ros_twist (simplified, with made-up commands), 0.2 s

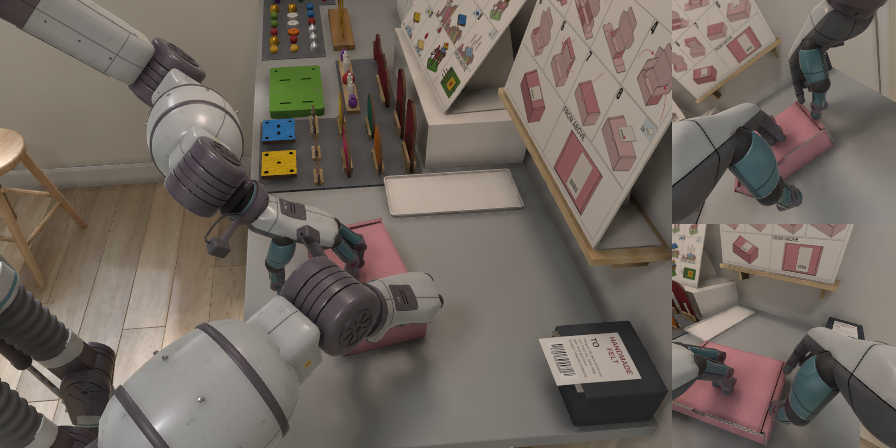R 655 -120 83, -8 42 -90, 98 19 0, 33, tips 23 21 153, 23 94 154, 8 54 90. L 550 -35 77, 8 1 -100, -99 -13 -9, 88, tips 21 -6 153, 30 -111 154, 5 -116 154. Base. Camera 554 -675 775, 3 74 -67, 100 -7 -2

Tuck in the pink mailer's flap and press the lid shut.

right_twist: {linear: {x: 0.000, y: 0.000, z: 0.000}, angular: {x: 0.00, y: 0.00, z: 0.00}}
right_gripper: {position: 0.032}
right_thumb: {thumb_x: 0.000, thumb_y: 0.000, thumb_z: 0.000}
right_index: {index_x: 0.000, index_y: 0.000, index_z: 0.000}
right_middle: {middle_x: 0.000, middle_y: 0.000, middle_z: 0.000}
left_twist: {linear: {x: -0.001, y: 0.001, z: 0.002}, angular: {x: 0.00, y: 0.00, z: 0.00}}
left_gripper: {position: 0.072}
left_thumb: {thumb_x: 0.000, thumb_y: 0.000, thumb_z: 0.000}
left_index: {index_x: 0.000, index_y: 0.000, index_z: 0.000}
left_middle: {middle_x: 0.001, middle_y: 0.002, middle_z: 0.000}
cmd_vel: {linear: {x: 0.000, y: 0.000}, angular: {z: 0.00}}
